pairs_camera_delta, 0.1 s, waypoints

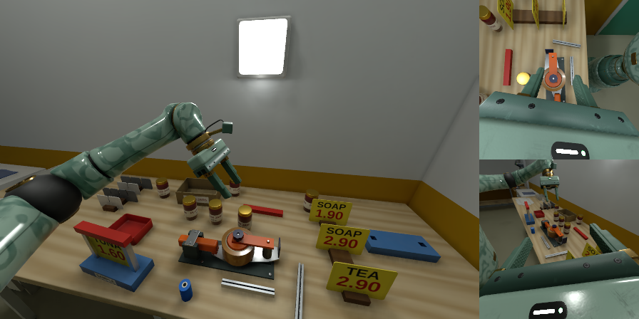R 341 134 198, -76 -14 64, 59 -57 57, 110. L -22 71 444, 56 81 18, -39 44 -81, 55. Base. Camera 1357, 0 -91 -42

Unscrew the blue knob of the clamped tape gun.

R: position x=+0 y=+0 z=-1 rotation rx=+0.1 ry=+0.1 rz=+0.0 | L: position x=+3 y=+39 z=+23 rotation rx=+4.3 ry=-4.6 rz=+11.8 | base forward=+1 left=+0 turn_left=+0.0
